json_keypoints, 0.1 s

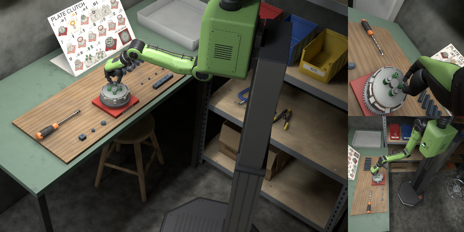R 526 -213 970, 0 -10 -99, 100 -1 0, 4, tips 9 33 124, 18 60 126, 7 45 76, -10 41 67. Base. Camera -66 1321 2317, 15 -71 -69, -97 -24 4
{"arm": {"points": [526.1, -200.5, 1089.5, 514.1, -212.8, 970.1, 538.1, -213.0, 970.2], "thumb": [9.1, 33.3, 124.4], "index": [18.1, 59.7, 125.5], "middle": [6.5, 44.8, 75.8], "ring": [-10.2, 41.3, 67.4]}, "base": [0.0, 0.0, 0.000]}

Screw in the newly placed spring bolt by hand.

{"arm": {"points": [526.0, -199.9, 1089.7, 516.0, -212.3, 970.3, 536.0, -212.6, 970.3], "thumb": [16.1, 34.8, 123.9], "index": [15.5, 58.4, 125.2], "middle": [6.5, 44.7, 75.8], "ring": [-10.2, 41.3, 67.1]}}
